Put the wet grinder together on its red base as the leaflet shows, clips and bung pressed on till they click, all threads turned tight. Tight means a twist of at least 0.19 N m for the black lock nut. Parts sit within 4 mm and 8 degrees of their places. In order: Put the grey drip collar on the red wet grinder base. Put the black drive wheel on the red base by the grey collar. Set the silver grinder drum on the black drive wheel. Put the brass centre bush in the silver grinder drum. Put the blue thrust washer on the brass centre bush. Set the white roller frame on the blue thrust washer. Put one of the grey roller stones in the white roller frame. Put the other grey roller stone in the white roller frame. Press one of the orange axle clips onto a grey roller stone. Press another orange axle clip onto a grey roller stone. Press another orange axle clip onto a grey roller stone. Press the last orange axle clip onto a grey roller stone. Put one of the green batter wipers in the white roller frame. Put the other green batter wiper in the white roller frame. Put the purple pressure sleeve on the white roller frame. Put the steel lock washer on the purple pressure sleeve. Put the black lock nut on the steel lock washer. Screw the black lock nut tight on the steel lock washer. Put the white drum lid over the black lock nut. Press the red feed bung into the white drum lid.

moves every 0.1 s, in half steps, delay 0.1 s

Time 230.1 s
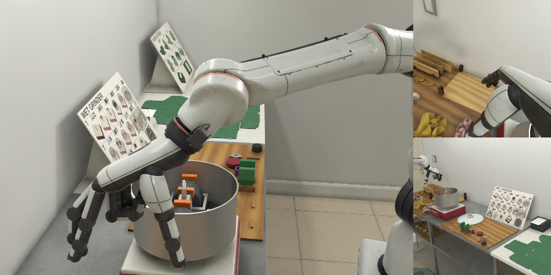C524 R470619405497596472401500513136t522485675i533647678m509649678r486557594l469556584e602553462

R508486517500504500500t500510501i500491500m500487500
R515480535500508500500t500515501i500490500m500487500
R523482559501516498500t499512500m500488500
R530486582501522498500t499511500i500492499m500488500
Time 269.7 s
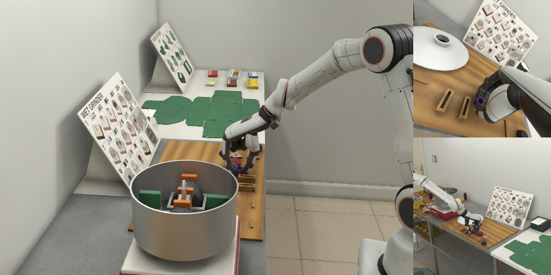C524 R529680594501600500404500530018t521545677i534585678m508583677r486558584l470558576e603562511

R494442480
R488426459500498500500
R484422440500496500500t502509498i498493498r500502498l500501499
R479426426m500498499
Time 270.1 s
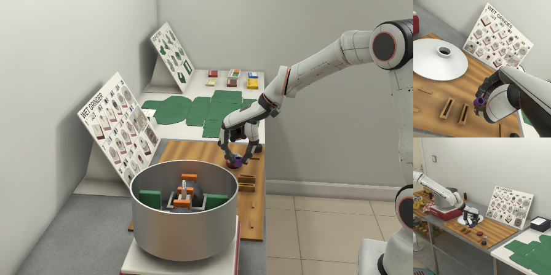C524 R527666587500600501404500528017t521545677i534585678m508583677r486559581l469559573e606557501

R475434420498496499500t502511497i498492498
R473438415
R474442413498496499500
R473442410498494499500
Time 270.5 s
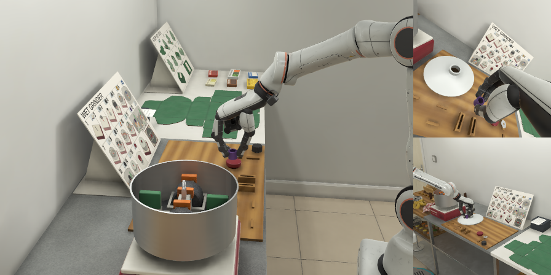C524 R521652569500600501403500526017t521546676i534585679m508583677r486561580l469560573e612552487

R473446410
R471446410498496499500
R473448410498496499500
R472448412498496499500
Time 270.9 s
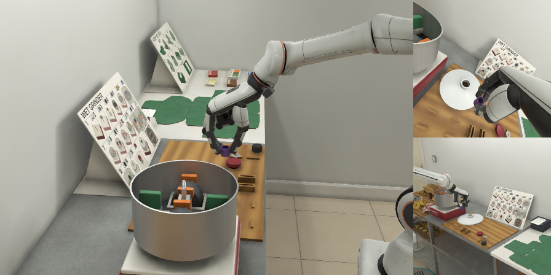C524 R514640549501600501403500523017t521546676i534585679m508583677r486561580l469560573e619550476

R473448410497494501500
R473448410
R473448410498496499500
R472448412498496499500
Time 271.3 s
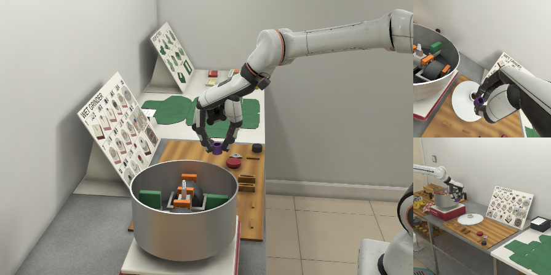C524 R508629530501600501402500520017t521546676i534585679m508583677r486561580l469560573e625550469

R470448411497494501500
R470448411
R472450412498496499500
R472450412498496499500t502509498i498490497
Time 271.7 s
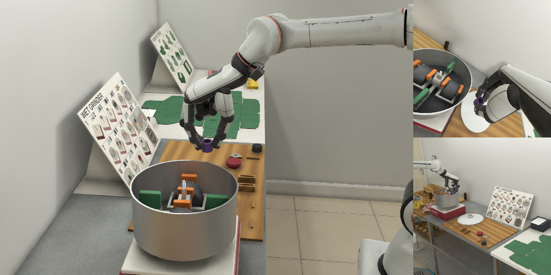C524 R501618510501600501402501517017t521546676i534585679m508583677r486561580l469560573e629550468

R471456410497494501500
R471460405
R471472405497496501500
R471490410498496499500
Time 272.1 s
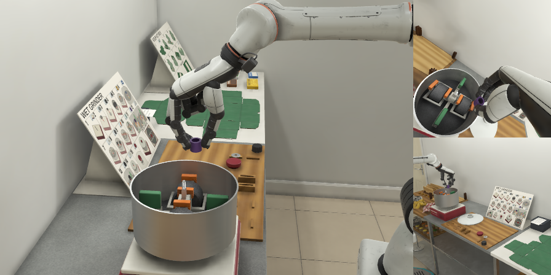C524 R494610490501600501401500515017t521545677i534584679m508583677r486561580l469560573e629550470

R476518427498496499500
R483536446499496502500
R493542472t502510497m501499500
R500534491
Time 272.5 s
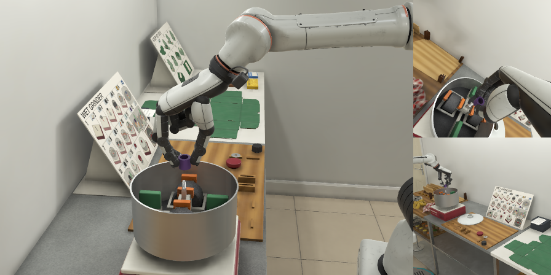C524 R489616477501600502401501512017t521545677i534584679m509583677r486561580l469560573e626550470

R502520501
R503506503497500501500
hold
hold
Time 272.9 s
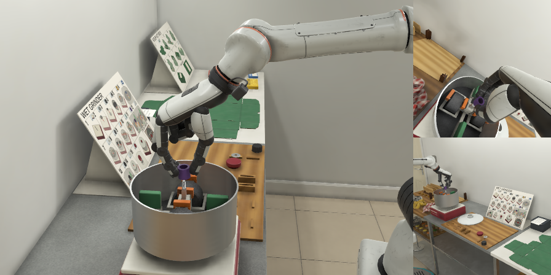C524 R490618477501600500401501512017t521545676i534584679m509583677r486561580l469560573e626550470

R502498501
hold
hold
R503498503
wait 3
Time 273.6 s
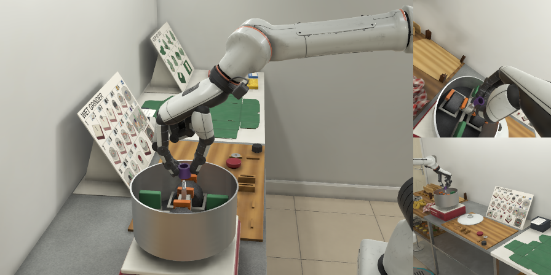C524 R490618477501600500401501512017t521545676i534584679m509583677r486561580l469560573e626550470

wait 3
R501508503
R501520503497500501500
R502528501
R502530501
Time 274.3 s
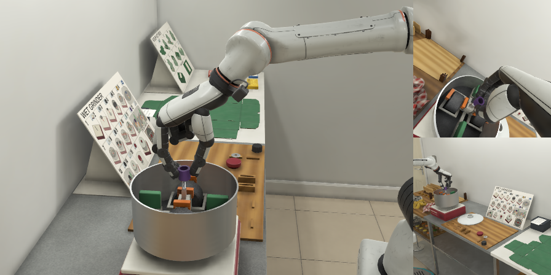C524 R490621478500600499401501512017t521545676i534584679m509583677r486561580l469560573e626550470

R502526501
R502520501t503510498
R502510501
hold
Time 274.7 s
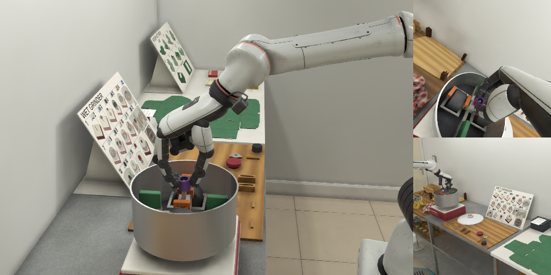C524 R490627478500600499401501512017t521545676i534584679m509583677r486561580l469560573e626550470

hold
hold
R502510501
R502522501503500499500
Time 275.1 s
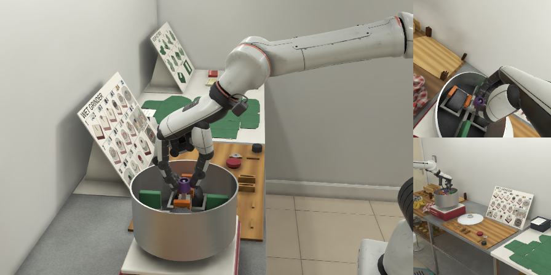C524 R490628478500600499401500512017t521545677i534584679m509583677r486561580l469560573e626550470

R502524501
R502516501
R502508501
hold
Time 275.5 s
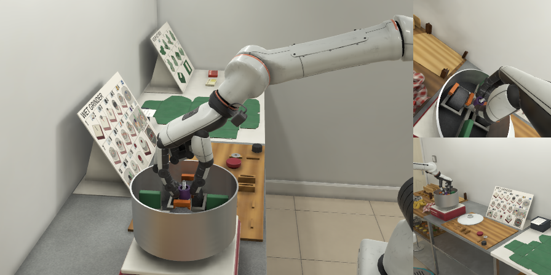C524 R490632478501600500401501512017t521545677i534584679m509583677r486561580l469560573e625550470

hold
Rt501505499i499496499m499500500
Rt500499500i500499500m500499500
Ri500501500m500501500
Rt500499500i500502500m501502500
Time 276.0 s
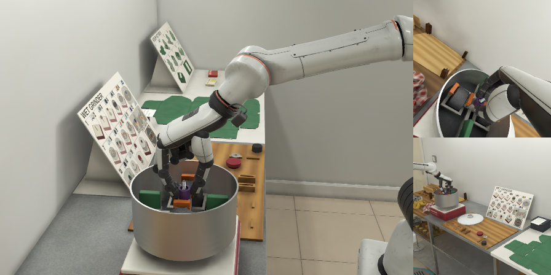C524 R490632478501600500401501512019t521544677i534585679m509583678r486561580l469560573e625550470

Rt500498500i500502500m500503500
Rt500497500i500503500m500503500
Rt500493500i500509499m500509500r500499502l501497503
Rt501496500i500507499r500497509l500498504
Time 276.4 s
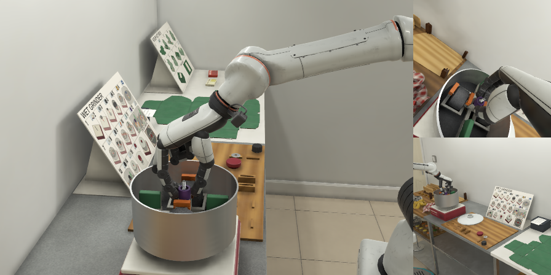C524 R490632478501600500401501512025t521541677i534588679m509587677r486560580l469560573e625550470

Rt501499500l501497508
Rr500499504l501499505
Rt500501500r500500503
Rr500500503l501500502
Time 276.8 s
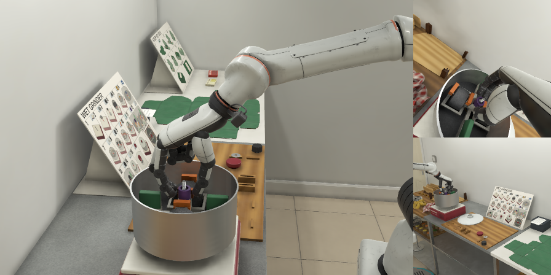C524 R490632478501600500401501512035t522539677i534594678m510594678r486558588l469556580e625550470

Rl500500502
Rm499500500r500500503l500500502
Rr500500503l500500502
R502494501
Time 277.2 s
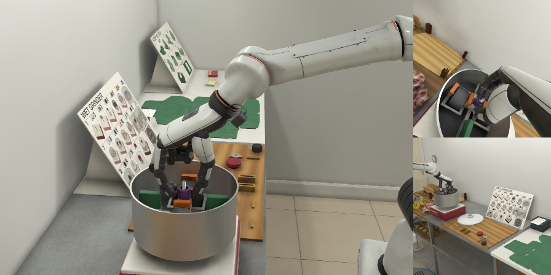C524 R490632478501600500401501512034t521539677i534594678m509594678r486557593l469556583e625550470

R502484501l501499502
R502476501
R502476501
R502482501
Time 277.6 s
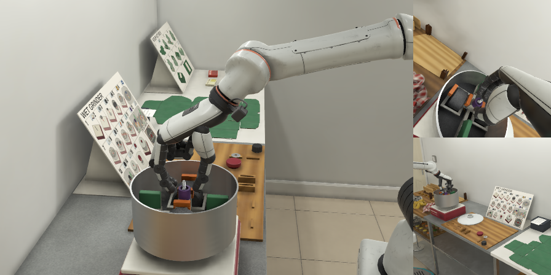C524 R490628478501600500401501512034t521539677i534594678m509594678r486557594l470555585e625550470

hold
hold
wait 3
Rt499494501i499508502m500495497
Rt499478503i496525504m499478480
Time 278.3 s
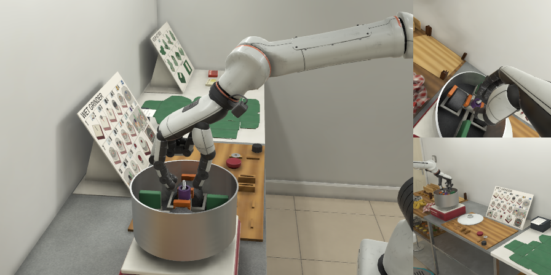C524 R490627478501600500401501512035t521538677i534595678m509594677r486557594l470555585e625550470

Rt500462501i493540501m499471457
Rt501459498i493540496m500475445
Rt501469496i492527495m501490458
Rt500483496m501500476
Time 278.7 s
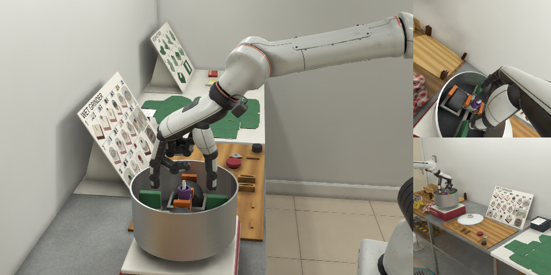C524 R490627478501600500401501512084t521496678i526641678m508561623r486557594l470555585e625550470

Rt500493498m501501489
Ri499501500m500501494
hold
Rm500500499
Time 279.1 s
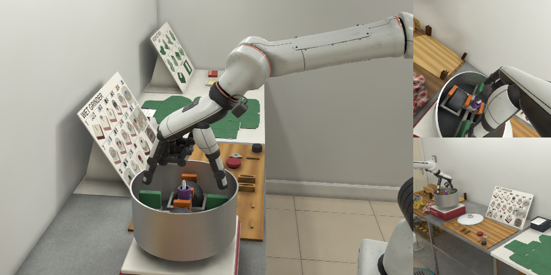C524 R490627478501600500401501512100t521484675i522649676m509562606r486557594l470555585e625550470

R501494503t500508502i500498501
R501482503t500514501i500493501
R503468508t500516501i500488501
R508454526500504500500t500511500i500489501
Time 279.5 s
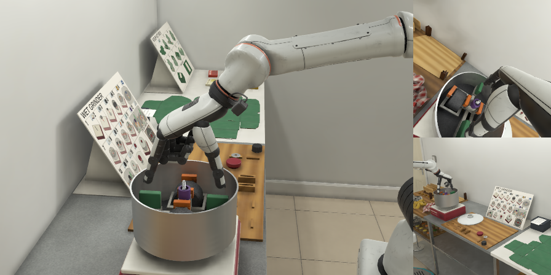C524 R490625478501600500401501512085t522496677i522641678m509562605r486557594l470555585e626550470

R513450548500508500500t500511500i500489500
R519466573500512500500t500513500i500488500
R523488592500516500500t500513500i500489500
R526508600500516500500t500511500i500488500
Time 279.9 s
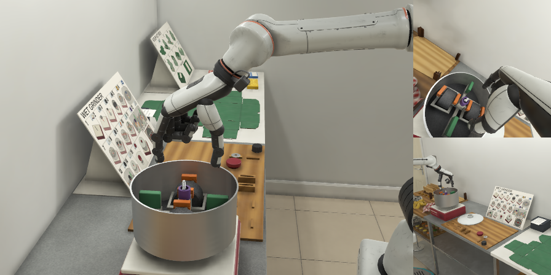C524 R493616490500600500402500519061t522511677i522625678m509562605r486557594l470555585e628550470

R526522600500516500500t500509496i499488498
R525530598503518499500t500509491i500488492
R524534597503518499500t501509483i501488482
R526538596503516499500i502489482
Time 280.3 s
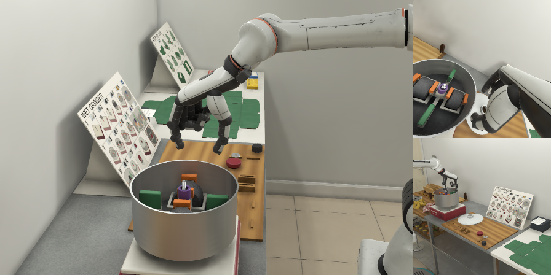C524 R499621512500600499405500532039t522525670i522608672m509562605r486557594l470555585e628550469

R525540598503516499500t501503491i501497491
R526538596503516499500t501506494i501497496
R524540595503516499500t501508495i500499501l500500499
R524538595502516501500t501513494i501492499m500500496r500500497l500501497
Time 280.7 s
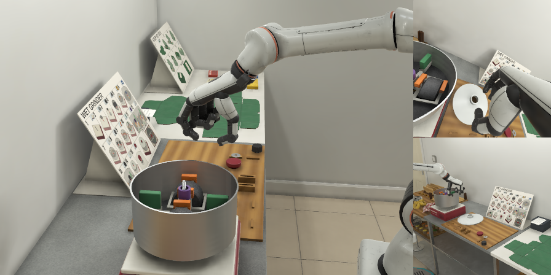C524 R504630533501600499410501543027t524533656i524600658m509562605r486557594l470555585e623550471

R524540595502518501500t500500499i500499499m500500501r500499500l500501500
R524538595504516500500t500503500i501493496m500500499r500500499l501500500
R524538595504516500500t500495502i500503499m500500502r500500502l500500502
R524538595503516499500l500500501
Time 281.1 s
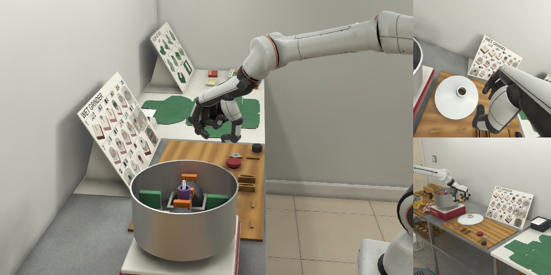C524 R510638554500600499415501553018t524539654i524594656m509562604r486557593l470556584e617550477

R524540595503516499500i499504501
R524538595502516501500
R526540596502518501500
R525538598504518500500
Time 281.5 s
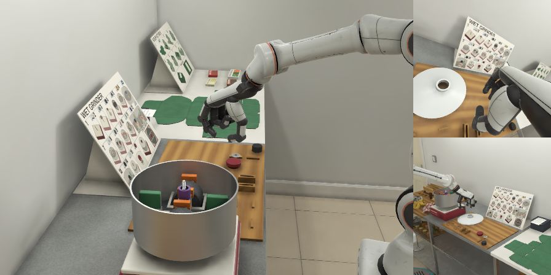C524 R516647575500600498423501563024t524535655i524598656m509562605r486557594l469556585e610552486

R523538594504516500500
R523538592504516502500
R524542595504518502500
R523544594503516499500
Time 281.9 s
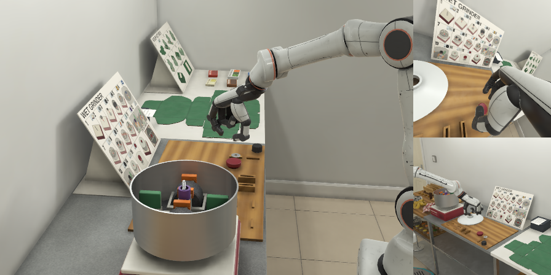C524 R521656596500600499431501573024t524535655i524599656m509562605r486557594l469556585e604556499

R522546592503516499500
R522550590504516500500
R522556585504514502500
R519560573504512502500
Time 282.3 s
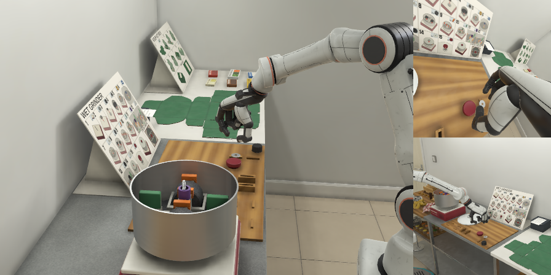C524 R527666616501600498440502580024t524535655i524599656m509562605r486557594l469556585e599564512

R515562558504510500500
R507550532504508500500
R502534514
R499516502
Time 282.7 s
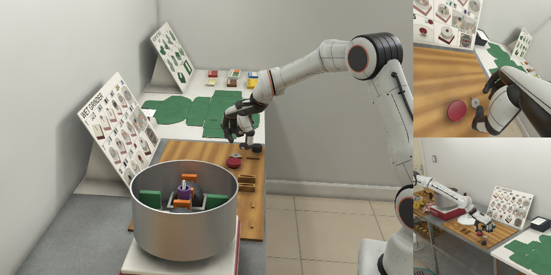C524 R529679626500600499445501584024t524535655i524599656m509562605r486557594l469556585e596570520

hold
R499498497
hold
hold
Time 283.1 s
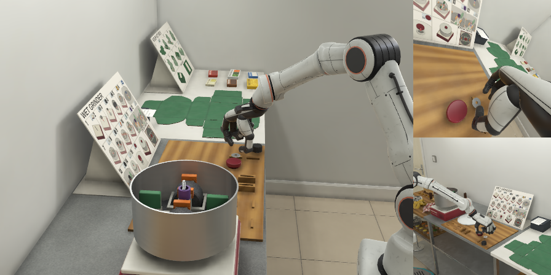C524 R529680627500600500445500584024t524535655i524599656m509562605r486557594l469556585e596570520

hold
R500498496
R501498494
hold
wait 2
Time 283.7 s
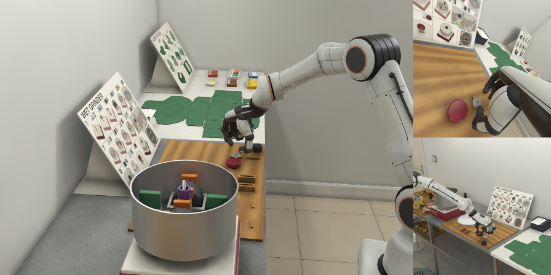C524 R529680626500600500445500584024t524535655i524599656m509562605r486557594l469556585e596570520

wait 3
R501508498
R501518498
R502526501
R502526501
R501520498
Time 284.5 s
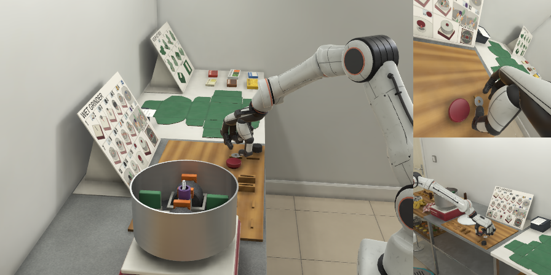C524 R529685627500600500445500584024t524535655i524599656m509562605r486557594l469556585e595572522

R501512498
R501504498
hold
hold
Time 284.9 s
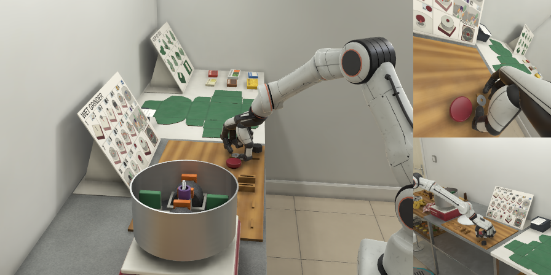C524 R529688627500600500445500584024t524535655i524599656m509562605r486557594l469556585e595572522

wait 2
Rt500505500i500497500
Rt501508500i501495500
Ri501495500
Rt500502500i500495500
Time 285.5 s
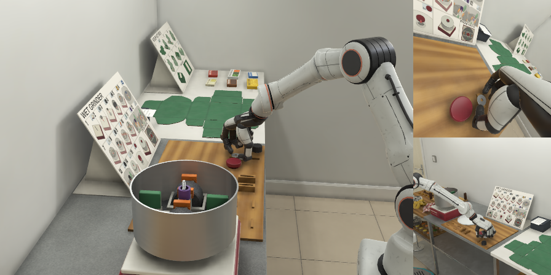C524 R529688627500600500445500584016t525541655i524595657m509562605r486557594l469556585e595572522

Ri500495500
Rt499500500i501495500
Rt500502500i501495500
Rt500499500i500499500
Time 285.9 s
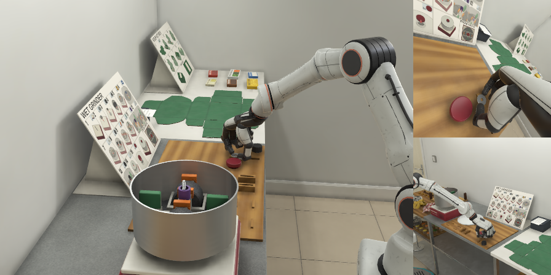C524 R529688627500600500445500584013t524542655i525590657m509562605r486557594l469556585e595572522

Rt501501499i500498499m500500499r500500498l501500498
Rt500503498i500497498m500500495r500500496l501500496
Rr500500496
Rt500504499i500496499m500500495r500500496l501501496
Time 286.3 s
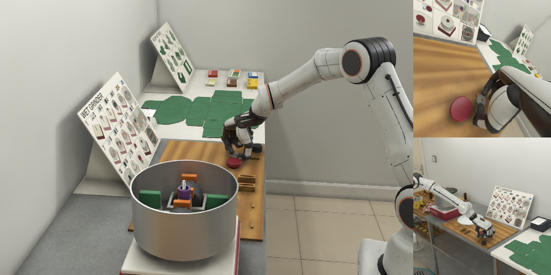C524 R529687627500600500445500584011t524543654i525588656m509562602r486557591l470556582e595572522

Rm500500496r500500496l501501496
Rm500500496r500500496
Rm500500496r500501496l500501497
Rt501504499m500500496r500501496l500501497
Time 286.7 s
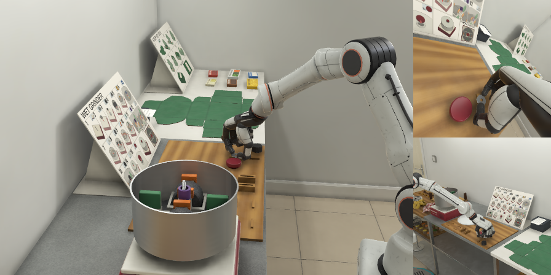C524 R529687627500600500445500584010t524543654i525587656m509562596r486557586l470557578e595572522

R501494498m500501496l500501497
R501486498r499502498l500501498
R501478498
R501472498i501496498r499502499
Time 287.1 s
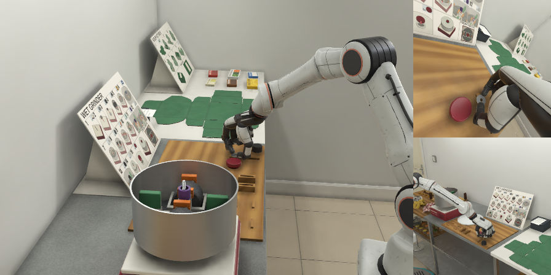C524 R529686627500600500445500584010t525544654i525587657m509563592r486559582l470559574e595571521

R500454491500498500500
R497436479500496500500
R491422458500494500500
R486420439500490500500
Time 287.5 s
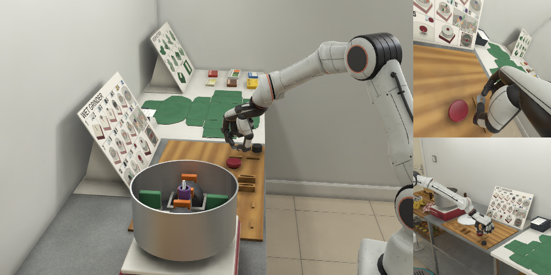C524 R528675624500600500444500583010t525544654i525587656m509563592r486560582l469559574e598566515

R481424421498486499500
R479434411498486499500
R478444404498484499500
R477452401498484499500
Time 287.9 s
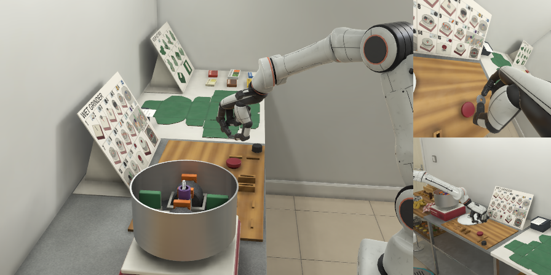C524 R524660607500600501436499577010t525544654i525587656m509563592r486560582l469559574e603558501

R476456399498482499500
R475460396496482498500
R475464396496482500500
R475464396496482500500
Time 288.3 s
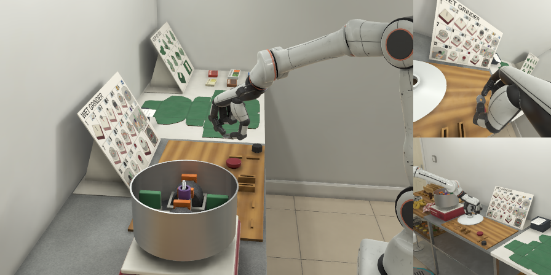C524 R518650585500600501427499568010t525544654i525587656m509563592r486560582l469559574e609553488

R475464396496482500500
R475464396498482499500
R476464394498482499500
R475464396496482500500
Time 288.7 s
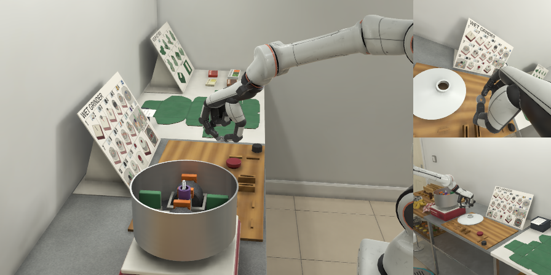C524 R512643563500600502418499558010t525544654i525587656m509563592r486560582l469559574e616550477

R474466398496482500500
R476466399496484498500
R475464396496484498500
R474464398497482501500
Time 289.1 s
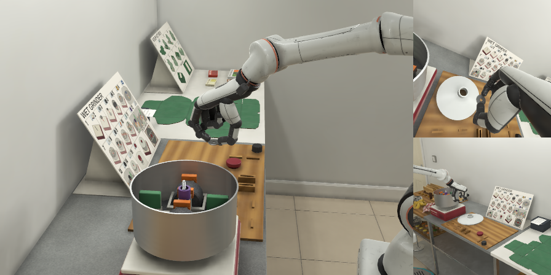C524 R506635540501600502412500547010t525544654i525587656m509563592r486560582l469559574e623550471

R474464398497482501500
R475466396496482500500
R476466399496482498500
R475466396498482499500
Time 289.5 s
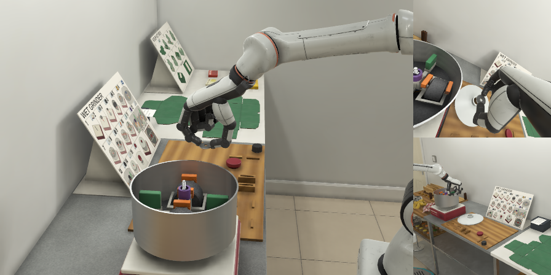C524 R500627518500600501406500535010t525544654i525587656m509563592r486560582l469559574e627550469

R475468396497482501500
R475472396496482500500
R474480395496482500500
R473488397497482501500
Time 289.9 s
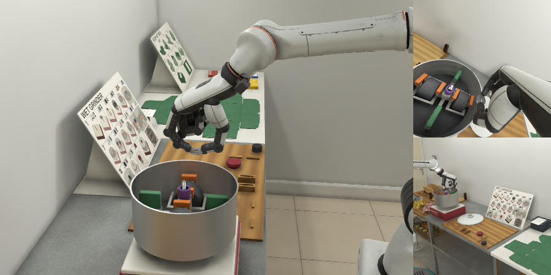C524 R494621496501600502403500523010t525544654i525587656m509563592r486560582l469559574e628550470

R479508413497484501500
R485524433497488501500
R491534463
R498532486496498500500
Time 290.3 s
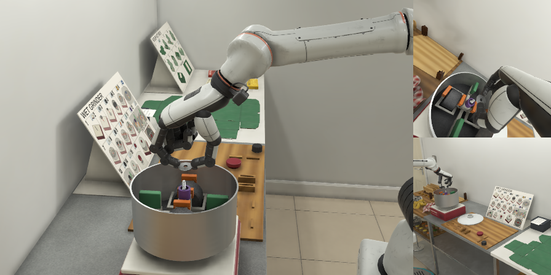C524 R490623479500600502401500513010t525544654i525587656m509563592r486560582l469559574e626550470

R501522498
hold
hold
hold
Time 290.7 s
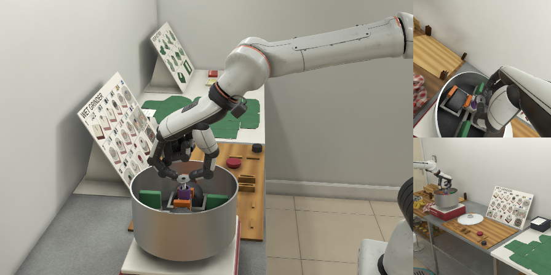C524 R489627478500600500401500512010t525544654i525587656m509563592r486560582l469559574e625550470

hold
R501498503
R502498505
hold
hold
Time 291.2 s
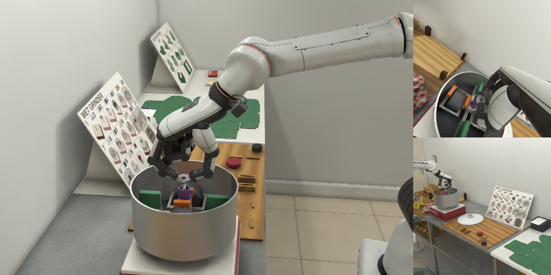C524 R489627478500600500401500512010t525544654i525587656m509563592r486560582l469559574e625550470

hold
R502500501
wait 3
R503498503492498503500
R504500506484498506500
